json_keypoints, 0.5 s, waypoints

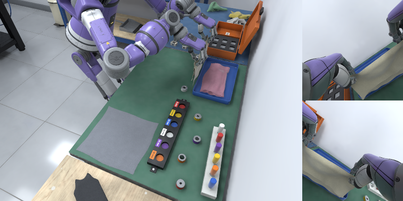R 537 -87 164, 21 0 -98, 98 1 21, 0, tips 16 42 123, 21 56 125, 4 57 125, -13 52 121. L 535 103 162, 21 0 -98, -98 0 -21, 0, tips 16 -42 122, 20 -57 124, 4 -58 124, -12 -55 122. Base. Camera 656 -889 731, -27 63 -73, 92 40 0
{"right": {"points": [510.9, -87.2, 280.8, 526.8, -87.5, 161.4, 546.3, -87.3, 165.7], "thumb": [16.0, 41.8, 122.6], "index": [20.9, 56.4, 125.1], "middle": [3.6, 57.0, 124.8], "ring": [-12.5, 52.2, 121.5]}, "left": {"points": [509.1, 103.3, 279.4, 525.0, 103.3, 160.0, 544.8, 103.4, 164.3], "thumb": [15.6, -42.3, 121.7], "index": [20.4, -57.0, 123.8], "middle": [4.0, -58.1, 124.3], "ring": [-12.4, -55.4, 121.5]}, "base": [0.0, 0.0, 0.000]}

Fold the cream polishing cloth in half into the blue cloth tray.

{"right": {"points": [538.8, -87.3, 273.5, 551.6, -87.0, 153.7, 571.2, -86.8, 157.5], "thumb": [15.8, 47.8, 120.5], "index": [20.5, 51.0, 123.0], "middle": [3.8, 54.8, 123.6], "ring": [-12.5, 52.5, 121.5]}, "left": {"points": [537.2, 103.6, 272.8, 549.7, 103.6, 153.0, 569.3, 103.8, 156.7], "thumb": [16.1, -44.6, 121.0], "index": [20.2, -54.8, 123.0], "middle": [4.0, -57.7, 124.2], "ring": [-12.4, -55.3, 121.6]}, "base": [-0.1, -0.2, 0.000]}
